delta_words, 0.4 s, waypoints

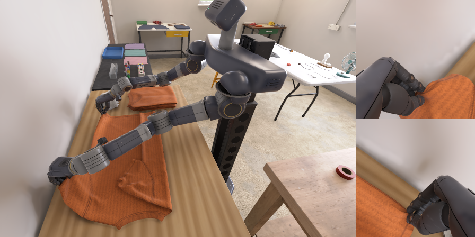R -447 639 845, -25 97 -5, -94 -25 -21, 0, tips 15 36 125, 22 49 125, 4 48 126, -12 47 122, -28 49 109. L -411 595 377, -32 94 6, 93 33 -16, 0, tips 15 -37 125, 25 -49 125, 3 -48 126, -12 -47 121, -28 -49 109. Base. Camera 1507, 2 62 78, 100 -4 0

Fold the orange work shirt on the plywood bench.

R right 25 up 12 away 5 tipnear 1 tipleft 3t506541477i496476487m501487492r500500500l500500500 L right 52 up 27 away 12 tipaway 0t503476490i495513494m501507497r500500500l500500500 B500500500
